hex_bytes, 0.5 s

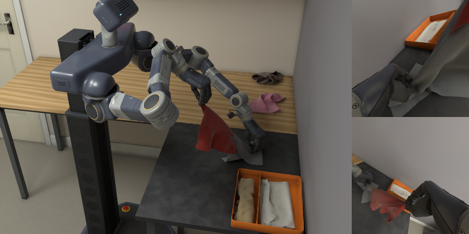R 88 747 1288, 13 99 -4, 95 -14 -29, 0, tips 14 41 124, 21 52 126, 4 50 126, -13 47 121, -28 49 110. L 332 1112 1459, -10 98 -15, -75 3 66, 0, tips 16 -44 121, 22 -57 125, 4 -56 124, -12 -52 121, -28 -55 110. Base. Camera 1129, -1 54 84, 100 1 0

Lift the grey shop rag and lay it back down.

79A7D2798800800800FFF800800800800800800800800800800800800800800800800800800800800800FFF800800800800800800800800800800800800800800800800800800
